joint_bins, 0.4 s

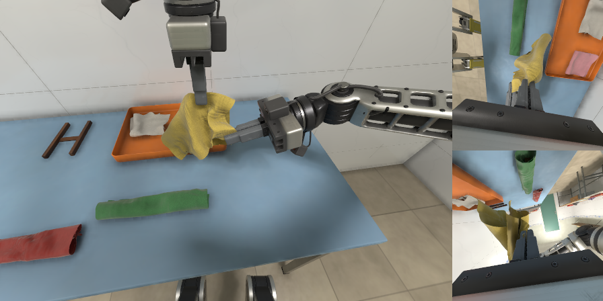R joints 85 53 -97 113 -22 37 -84, 369 -9 199, -14 95 -28, -99 -15 0, 2. L joints 119 22 -97 96 -62 92 166, 398 45 273, -1 0 -100, 100 6 -1, 2. Torso joints 353. Base. Head 0 49. Camera 118 0 443, 66 0 -75, 0 -100 0

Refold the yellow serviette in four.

134 153 131 111 128 170 125 0 119 92 127 93 125 124 122 0 128 128 128 128 128 128
